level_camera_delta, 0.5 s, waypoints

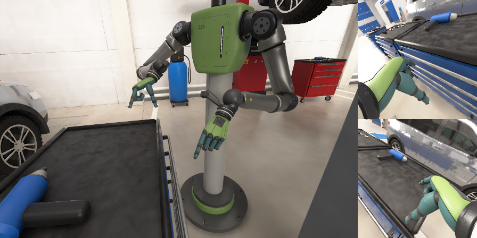R -168 228 687, 4 91 -41, -85 -18 -49, 72, tips 15 -13 123, 15 106 124, 7 44 74, -10 41 66, -21 39 60. L 66 338 494, -38 92 0, 38 16 91, 72, tips 15 12 123, 15 -106 123, 6 -44 74, -10 -40 66, -22 -39 59. Camera 1163, -2 40 92, 100 4 0

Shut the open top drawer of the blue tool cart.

R500500500500500500501t500500500i500501500m500500500l500500500 L503495501500500500500t500500501i500500500m500500500r500500500l500500500
